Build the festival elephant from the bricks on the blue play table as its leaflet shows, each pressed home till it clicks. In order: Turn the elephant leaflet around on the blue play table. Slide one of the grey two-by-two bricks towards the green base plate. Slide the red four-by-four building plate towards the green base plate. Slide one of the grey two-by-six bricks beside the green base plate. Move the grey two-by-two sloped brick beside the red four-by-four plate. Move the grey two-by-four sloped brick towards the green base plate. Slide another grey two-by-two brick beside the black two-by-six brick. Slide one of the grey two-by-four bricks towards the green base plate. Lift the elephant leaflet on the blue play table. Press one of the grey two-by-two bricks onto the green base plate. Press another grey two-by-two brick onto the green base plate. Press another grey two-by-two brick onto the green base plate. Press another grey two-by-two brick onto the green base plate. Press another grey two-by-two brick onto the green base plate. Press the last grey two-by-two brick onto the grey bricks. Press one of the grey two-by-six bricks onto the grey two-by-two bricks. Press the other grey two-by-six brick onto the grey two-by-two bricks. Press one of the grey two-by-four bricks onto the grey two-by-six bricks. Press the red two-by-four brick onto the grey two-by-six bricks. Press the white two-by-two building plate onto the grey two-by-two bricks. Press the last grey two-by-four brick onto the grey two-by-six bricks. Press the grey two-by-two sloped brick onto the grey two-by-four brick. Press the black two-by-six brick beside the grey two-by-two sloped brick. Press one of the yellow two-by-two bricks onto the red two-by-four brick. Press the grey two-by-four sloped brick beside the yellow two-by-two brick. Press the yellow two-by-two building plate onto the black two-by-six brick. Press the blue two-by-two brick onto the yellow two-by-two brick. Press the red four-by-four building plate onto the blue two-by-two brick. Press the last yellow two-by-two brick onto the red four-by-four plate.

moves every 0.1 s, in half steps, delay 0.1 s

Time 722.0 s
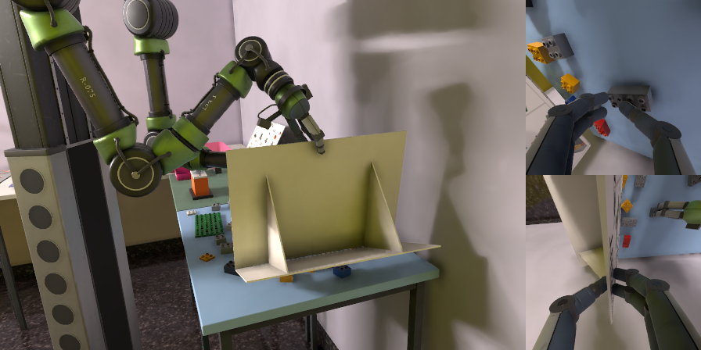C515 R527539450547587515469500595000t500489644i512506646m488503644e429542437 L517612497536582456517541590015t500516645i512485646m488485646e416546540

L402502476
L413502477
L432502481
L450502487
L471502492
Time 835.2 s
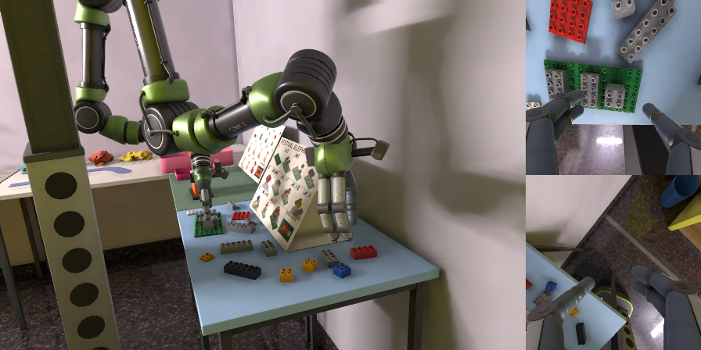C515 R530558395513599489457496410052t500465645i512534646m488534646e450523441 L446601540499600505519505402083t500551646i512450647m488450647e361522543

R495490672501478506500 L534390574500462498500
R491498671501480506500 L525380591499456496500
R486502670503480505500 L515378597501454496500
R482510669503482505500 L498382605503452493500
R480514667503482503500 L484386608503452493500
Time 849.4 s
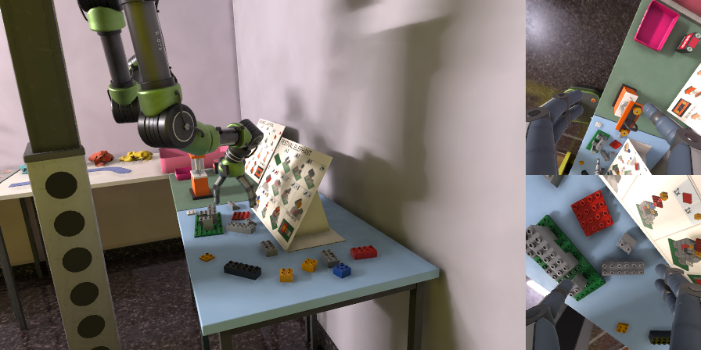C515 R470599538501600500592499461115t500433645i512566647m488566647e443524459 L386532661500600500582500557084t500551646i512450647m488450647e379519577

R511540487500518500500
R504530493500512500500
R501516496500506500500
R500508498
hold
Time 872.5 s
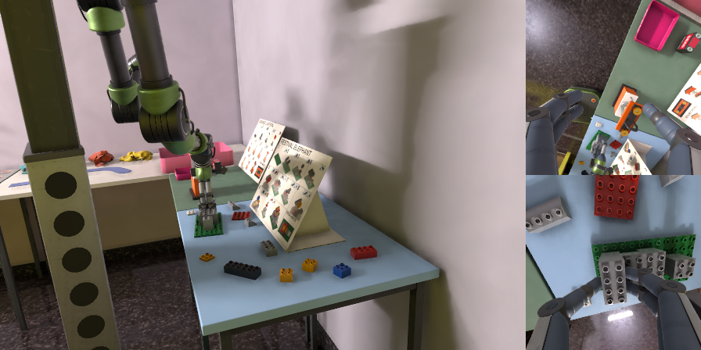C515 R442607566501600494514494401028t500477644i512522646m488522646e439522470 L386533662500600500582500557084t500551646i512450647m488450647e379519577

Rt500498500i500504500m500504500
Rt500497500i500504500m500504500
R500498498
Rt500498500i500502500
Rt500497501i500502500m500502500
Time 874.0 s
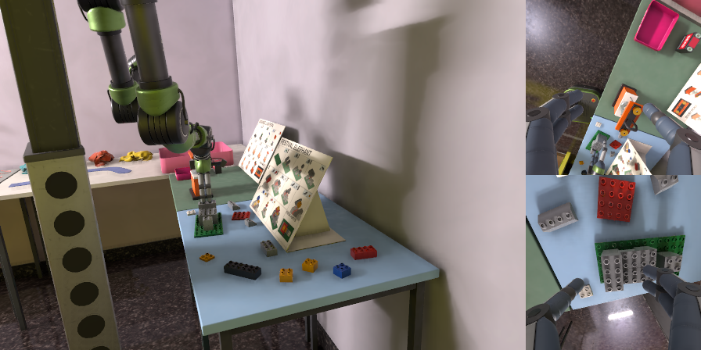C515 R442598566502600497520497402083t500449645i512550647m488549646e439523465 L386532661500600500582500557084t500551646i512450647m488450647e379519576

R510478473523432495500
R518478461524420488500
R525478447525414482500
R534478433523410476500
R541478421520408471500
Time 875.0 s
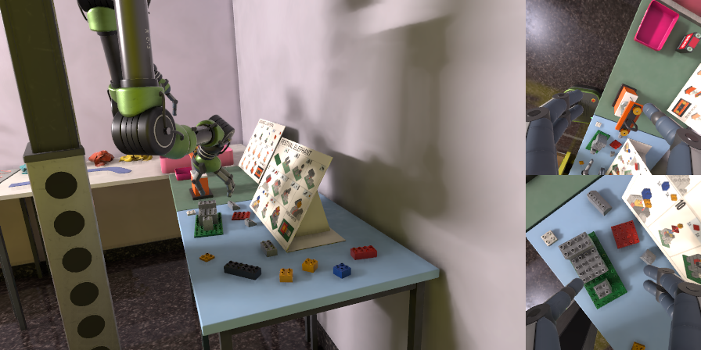C515 R455590542514594531598492480083t500449645i512550647m488550646e435523441 L386532661500600500582500557084t500551646i512450647m488450647e379519577

R577494379485416452500
R580496378478420452500
R582498378475422455500
R587498379471424455500
R590500382468426458500
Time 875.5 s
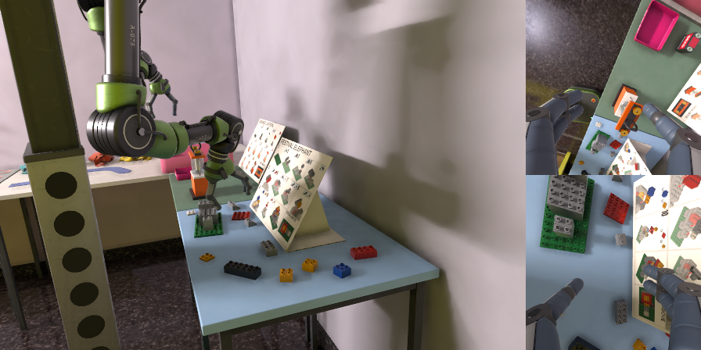C515 R472588517525590535583462541083t500449645i512550647m488550646e426521432 L386532661500600500582500557084t500551646i512450647m488450647e379519577

R592502384464426459500
R595504387460426460500
R597506389456424463500
R602508394453424464500
R606512399450422469500
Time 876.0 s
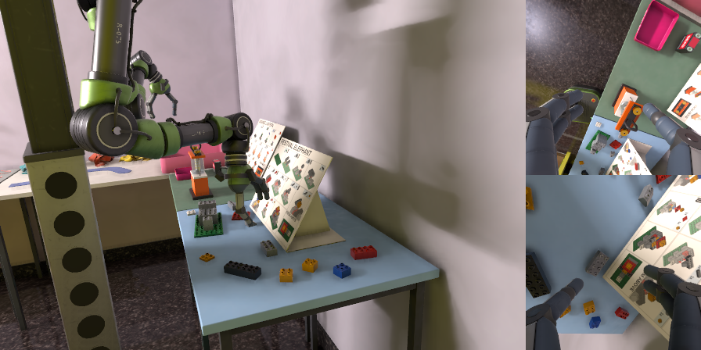C515 R491589492532590529535460585083t500449645i512550647m488550646e419520431 L386532661500600500582500557084t500551646i512450647m488450647e379519577

R607514405447422473500
R611514414444420480500
R614516424443418487500
R616520436443414493500
R617524446446412498500
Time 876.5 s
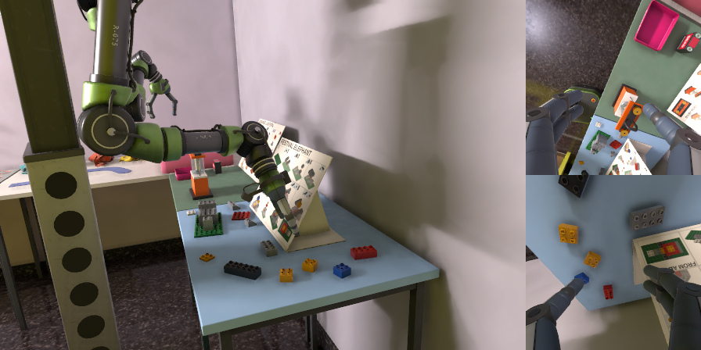C515 R513592473533593515475494597083t500449645i512550647m488550646e418521438 L386532661500600500582500557084t500551646i512450647m488450647e379519577

R617526462448410506500
R616528477454410513500
R614530496459410518500
R610532513464412523500
R604534531469414526500
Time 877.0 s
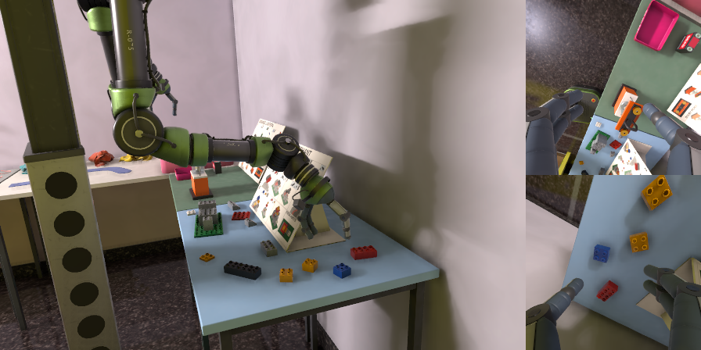C515 R539599465520598498416519552083t500449645i512550647m488550646e437524450 L386532661500600500582500557084t500551646i512450647m488450647e379519577

R599532545476416528500
R584530552482424527500
R570526553487436524500
R550520548492452518500
R535514537495466514500
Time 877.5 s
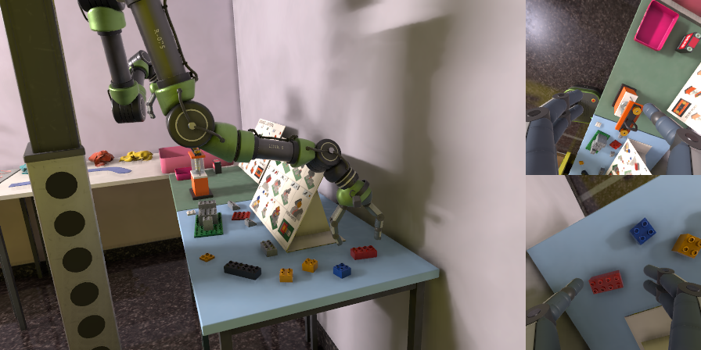C515 R557606474505599489400505500083t500449645i512550647m488550646e458522457 L386532661500600500582500557084t500551646i512450647m488450647e379519577

R518506523498480509500
R506502509
hold
hold
hold
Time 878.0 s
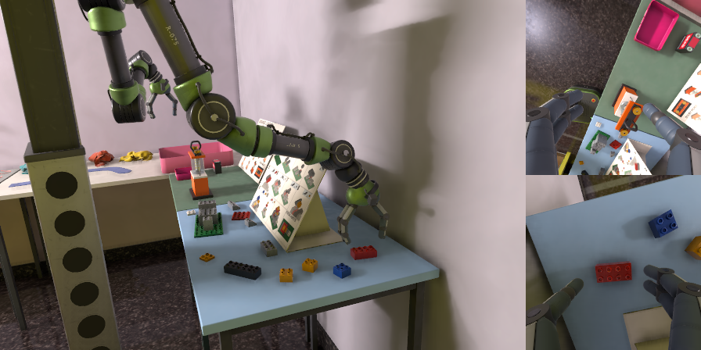C515 R561608479500599487401498484083t500449645i512550647m488550646e467519460 L386532661500600500582500557084t500551646i512450647m488450647e379519576

hold
hold
R500524498t500506500i500495500m500495500
R500546498502500500500
R500556498i500495500m500495500
R500544498t500505500i500495500m500495500
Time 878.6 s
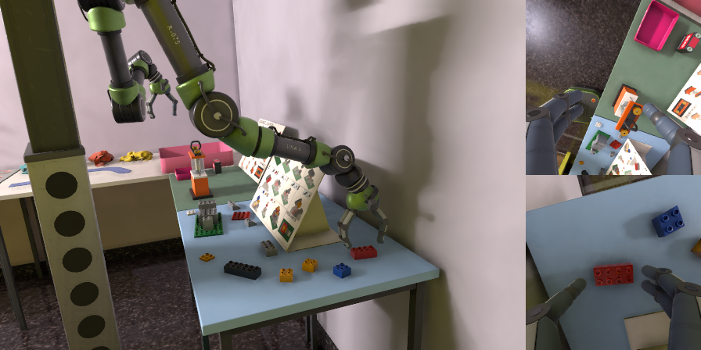C515 R561614479500599488401498484074t500454645i512546647m488545646e471518461 L386532661500600500582500557084t500551646i512450647m488450647e379519577

R498526499t500505500i500495500m500495500
Rt500505500i500495500m500495500
Rt500505500i500495500m500495500
R500498498t500505500i500495500m500495500
Rt500505500i500495500m500495500
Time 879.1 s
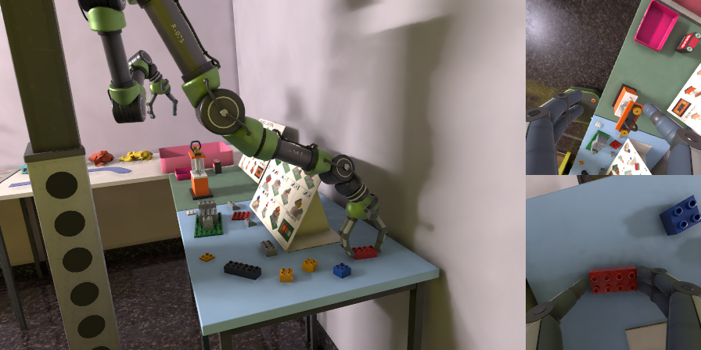C515 R561617479500599488401499484062t500460645i512540647m488539646e473517461 L386532661500600500582500557084t500551646i512450647m488450647e379519577

Ri500497500m500497500
Rt500514498i500489499m500490499
Rt500524494i500482497m500482497
Rt500527493i500479496m500479496
Rt500527492i500477495m500477495
Rt500526493
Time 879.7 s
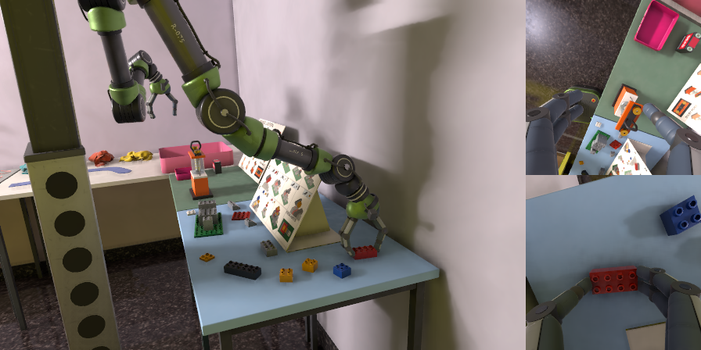C515 R561617479501599488401499484057t500464645i512538647m488538646e473517461 L386532661500600500582500557084t500551646i512450647m488450647e379519577

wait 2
R500488498
R500478498
R498460499
R493450497501504498500
R476450487503516493500
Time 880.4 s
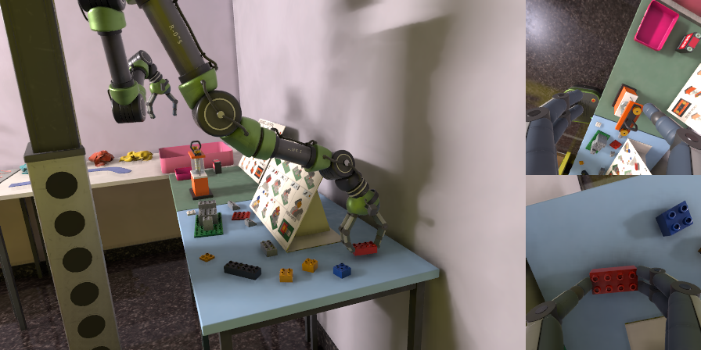C515 R561613479501599488401499484057t500464645i512538647m488538646e471518461 L386532661500600500582500557084t500551646i512450647m488450647e379519577

R453462474506534488500
R420470463510554483500
R395468463516568480500
R374466472521578477500
R364466482526582478500
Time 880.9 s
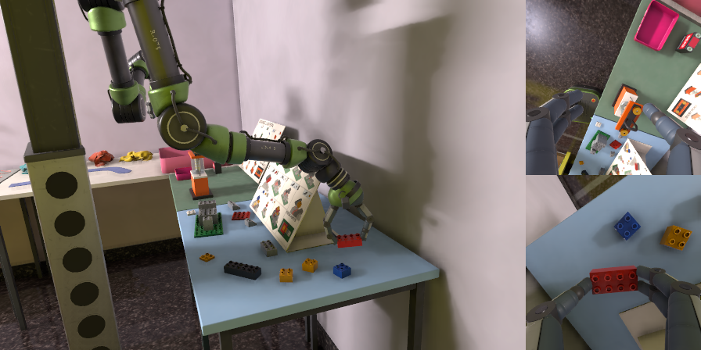C515 R548605474508599494402509517057t500464645i512538647m488538646e451523455 L386532661500600500582500557084t500551646i512450647m488450647e379519577

R357470496528584481500
R354472509532584486500
R352476524536584494500
R352480537537582500500
R353484549539580507500
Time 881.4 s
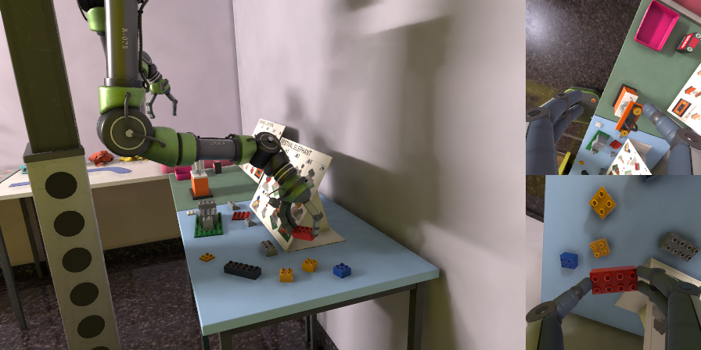C515 R514598477521597509437506577057t500464645i512538647m488538646e422522440 L386532661500600500582500557084t500551646i512450647m488450647e379519577

R354486559540580513500
R358488568538578520500
R362490576537576524500
R366492585534574529500
R370496592530574532500
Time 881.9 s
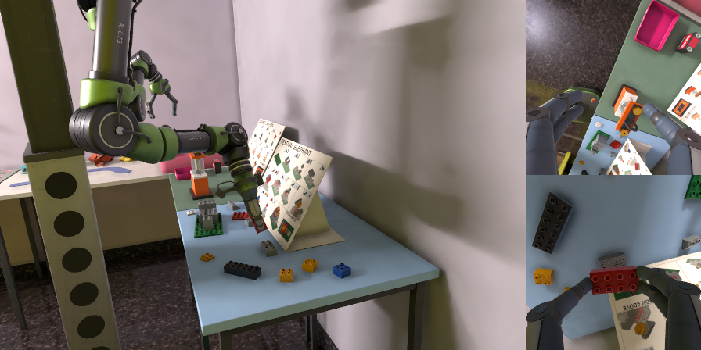C515 R484595492519595524490477597057t500464645i512538647m488538646e421520428 L386532661500600500582500557084t500551646i512450647m488450647e379519577

R375498599527572535500
R381500606523572536500
R389502612523574538500
R394504619519576539500
R404506627515578540500
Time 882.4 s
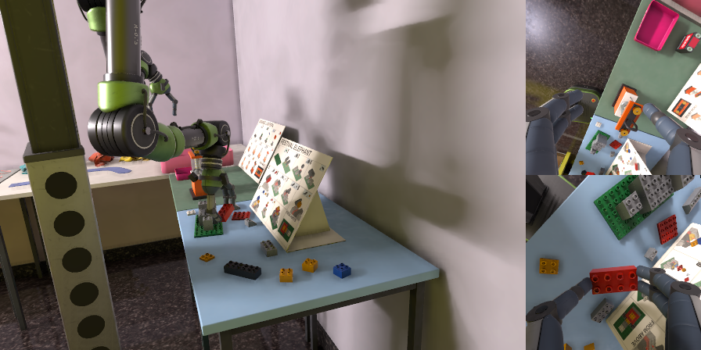C515 R459595515513594532548466581057t500464645i512538647m488538646e431522431 L386532661500600500582500557084t500551646i512450647m488450647e379519577

R415506635507578539500
R428510642497580540500
R441510643488582538500
R457512633481576533500
R473510613478566528500
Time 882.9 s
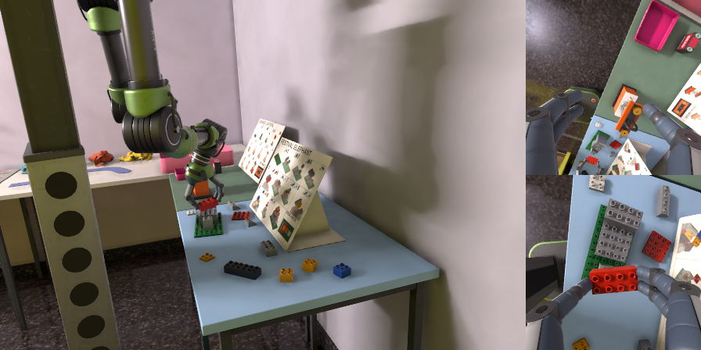C515 R445597541507596525588483543057t500464645i512538647m488538646e438524449 L386532661500600500582500557084t500551646i512450647m488450647e379519577

R485508586480550519500
R494504561486536511500
R498502533493520506500
hold
hold
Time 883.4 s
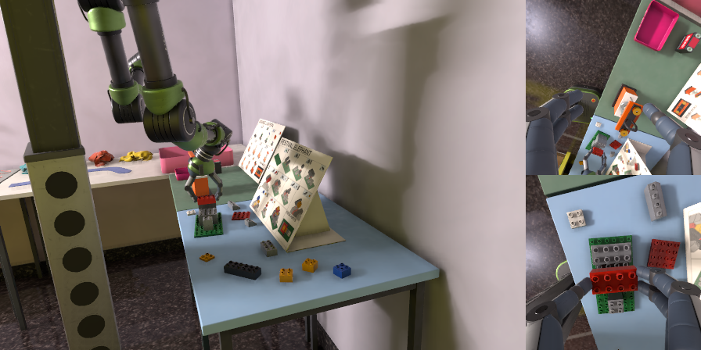C515 R443599557502599512599497515057t500464645i512538647m488538646e442522470 L386532662500600500582500557084t500551646i512450647m488450647e379519576

hold
hold
hold
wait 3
R499504496500502502500
R499510496501502504500
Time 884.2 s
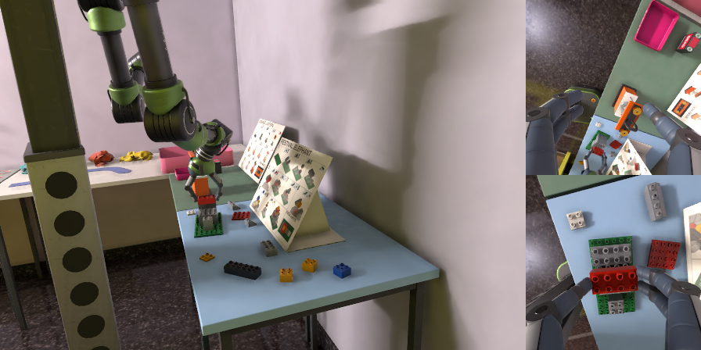C515 R443599557501599512599497515057t500464645i512538647m488538646e442522470 L386532661500600500582500557084t500551646i512450647m488450647e379519576

R498518499
R498522500
R499522502
R499518502
R500514500
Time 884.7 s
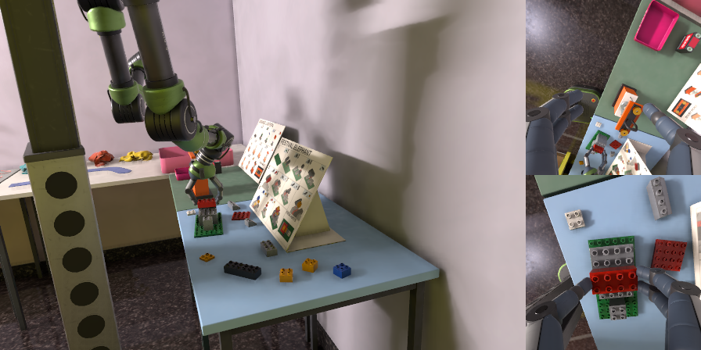C515 R442602557500599512599499514057t500464645i512538647m488538646e443522472 L386532661500600500582500557084t500551646i512450647m488450647e379519576

R500512500
R500508498
R500508498
hold
hold
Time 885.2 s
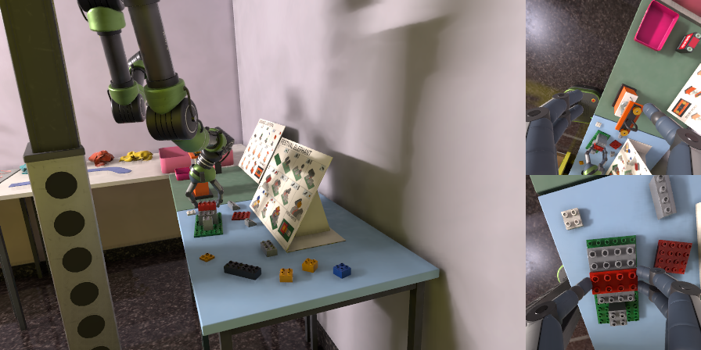C515 R442605558500599512599499514057t500464645i512538647m488538646e443521473 L386532661500600500582500557084t500551646i512450647m488450647e379519576

hold
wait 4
R499508496
R499518496
R499526494501500498500
R498530492
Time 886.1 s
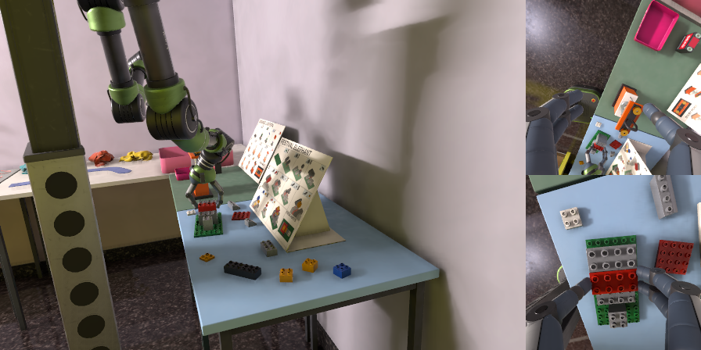C515 R442606558500599513599498514057t500464645i512538646m488538646e443521473 L386532661500600500582500557084t500551646i512450647m488450647e379519576

R498526492
R498522492498500499500
hold
R498514492
hold
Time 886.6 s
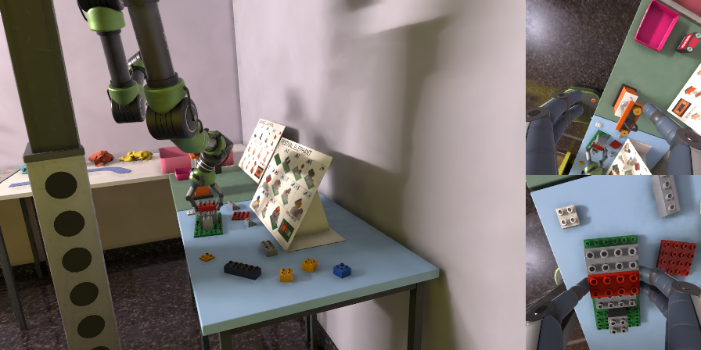C515 R442608558501599513599497514058t500463645i512538646m488538646e443521474 L386532661500600500582500557084t500551646i512450647m488450647e379519576

R498512492t500520496i500483498m500483498
R499504494t500507499i500494500m500494500
R499496494499500502500t500499500i500501500m500501500
R499494496t500498500i500502500m500502500
Rt500497500i500503500m500503500
Rt500496500i500504500m500504500
Rt500492500i500505500m500505500
Rt500494501i500503500m500503500
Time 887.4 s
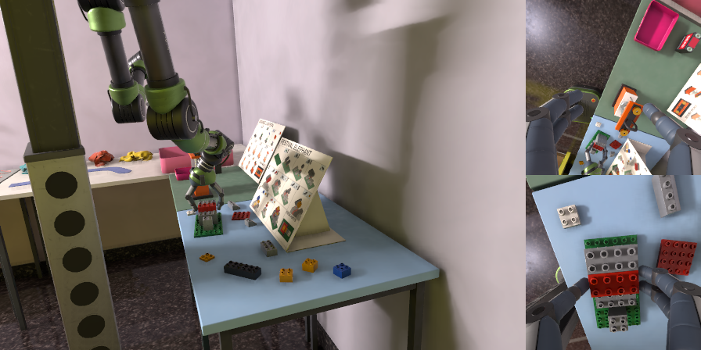C515 R442608558500599513599498514069t500457645i512543647m488543646e443521474 L386532661500600500582500557084t500551646i512450647m488450647e379519576

R499498496
R500490498
R500478498
R500460498
R499448496
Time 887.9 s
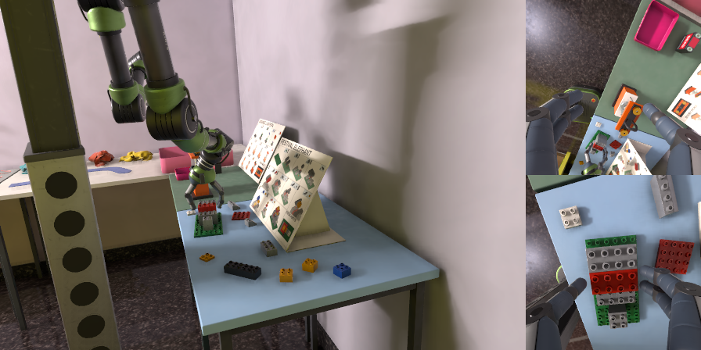C515 R442606558500599512599498514074t500454645i512544647m488544646e443521473 L386532661500600500582500557084t500551646i512450647m488450647e379519576

R500446498
R500454498
R500470498
hold
hold
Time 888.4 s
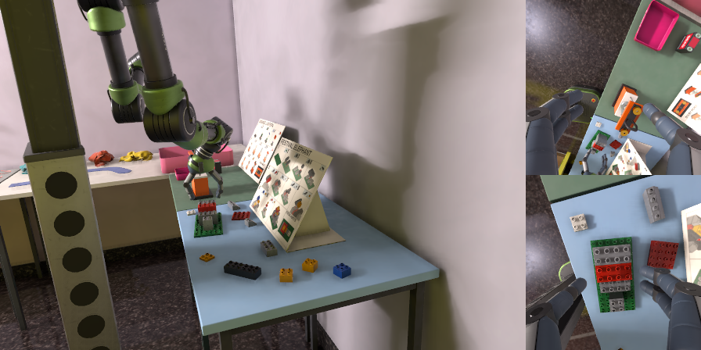C515 R442596557500599513599498514074t500454646i512544647m488544646e442522470 L386532661500600500582500557084t500551646i512450647m488450647e379519576

hold
Ri500501500m500501500
Rt500496501i500505501m500505501
Rt500486502i500514502m500514502
Rt500478501i500523501m500521501
Rt500478499i500523499m500520500
Rm500515499
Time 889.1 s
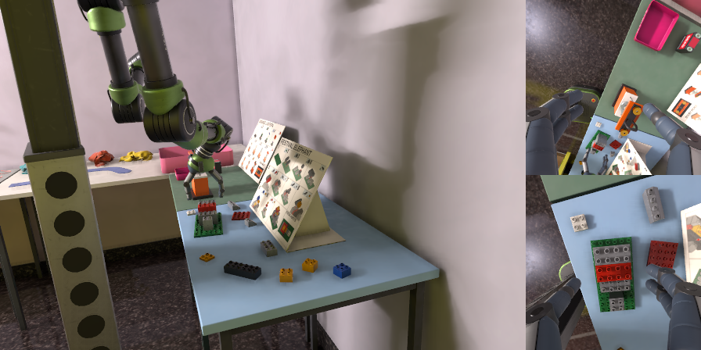C515 R442596557500599512599498514100t500440647i512558649m488557648e442522470 L386532661500600500582500557084t500551646i512450647m488450647e379519576

Rt500492498i500508498m500510498
Ri500503499m500505499
Rt500498500
Rt500505500i500496500m500496500
R500494498500506500500t500513500i500488500m500488500
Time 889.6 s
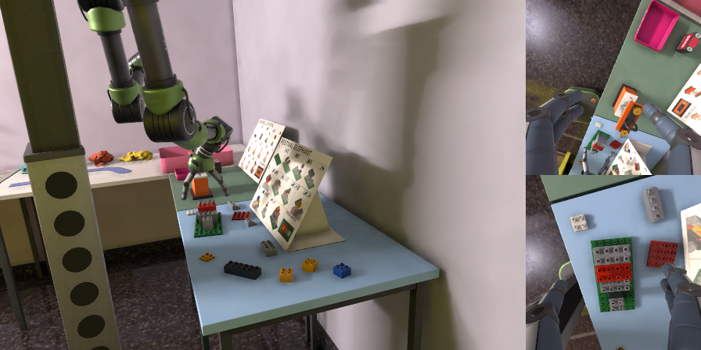C515 R442596558500599512599498514126t500426646i512573647m488573647e442522470 L386532661500600500582500557084t500551646i512450647m488450647e379519576

R498488499500510502500t500512500i500488500m500489500
R496480501500518502500t500511499i500489499m500490499
R494476501499524504500t500511500i500489500m500490500
R491470506497534505500t500512500i500489500m500489500
R486468509497540505500t500512500i500488500m500488500
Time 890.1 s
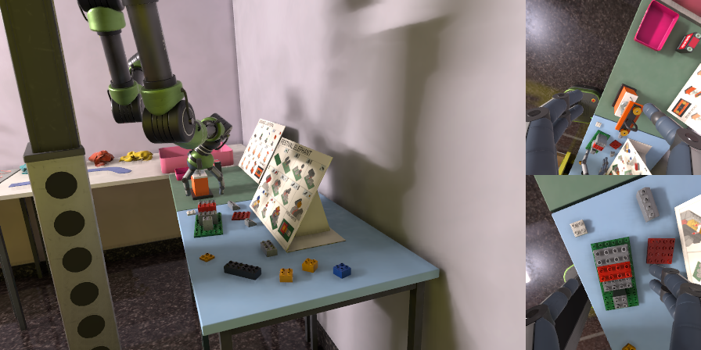C515 R442593558500599512600500503095t500444645i512555647m488557647e442522469 L386532661500600500582500557084t500551646i512450647m488450647e379519576

R481470517497542505500t500512496i500489497m500489499
R478474522497542505500t500512491i500488492m500489494
R475478526497544505500t500514485i500487486m500488489
R472484529499544504500t500512488i500488487m500487486
R468490532499544504500t500505493i500491491m500489489
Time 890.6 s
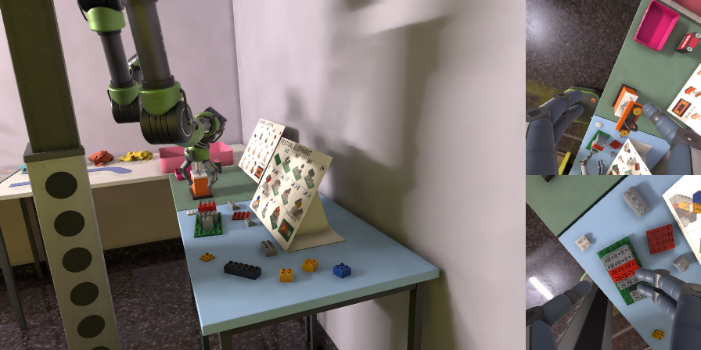C515 R438587563500600509596503471054t500464634i512535636m488537639e441522468 L386532661500600500582500557084t500551646i512450647m488450647e379519576

R468496532499544504500t500503497i500497497m500497494
R467504532499544504500t500503499i500498499m500498498
R467510532499542504500t500501499i500498500m500497499
R467518532499542504500t500503498i500496499m500495499
R468522532497542505500t500502500i500499500m500499500
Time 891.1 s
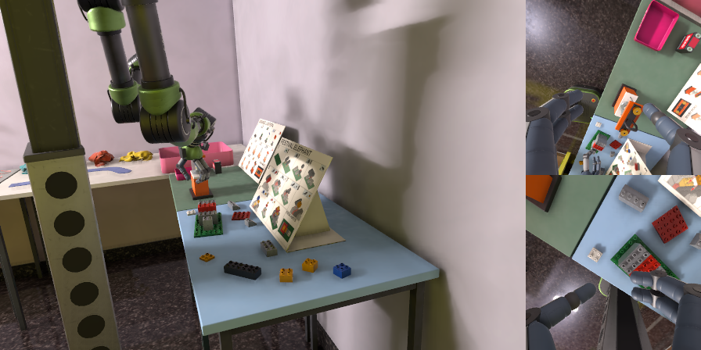C515 R431588570500600507581505442041t500470629i512528631m488529630e440522470 L386532661500600500582500557084t500551646i512450647m488450647e379519576

R470530532497542503500t500501500
R471536527499542502500t500500501
R475542524499540502500
R476546522499538502500
R482550519499536502500
